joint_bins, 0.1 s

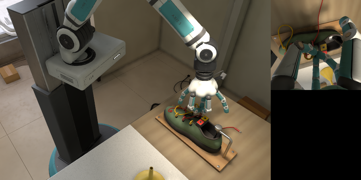R joints -10 26 105 -12 41 99, 618 61 140, 17 -11 -98, 14 -98 13, 2, tips 0 -8 134, 89 -28 145, 6 5 133, -6 9 134, -89 -29 145. Torso joints 736. Base. Camera 730 -590 825, -39 61 -69, 84 54 0

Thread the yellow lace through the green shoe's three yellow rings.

129 127 130 126 124 144 0 128 128 128 128 128 128 128 128 128 128 128 128 128 128 128 128 128 128 128
